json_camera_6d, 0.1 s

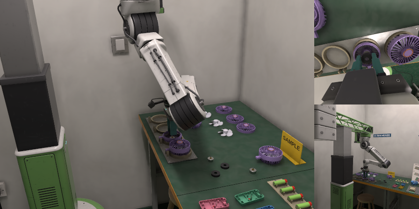R 68 117 1335, 4 93 37, 23 36 -91, 32. Base. Camera 672, -4 -93 -38
{"arm": {"position": [0.068, 0.117, 1.335], "rotation": [0.973, -0.123, 0.197, 0.228, 0.356, -0.906], "gripper": 0.032}, "base": [0.000, 0.000, 0.000]}

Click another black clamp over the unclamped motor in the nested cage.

{"arm": {"position": [0.068, 0.117, 1.336], "rotation": [0.973, -0.123, 0.197, 0.229, 0.357, -0.906], "gripper": 0.019}, "base": [0.000, 0.000, 0.000]}
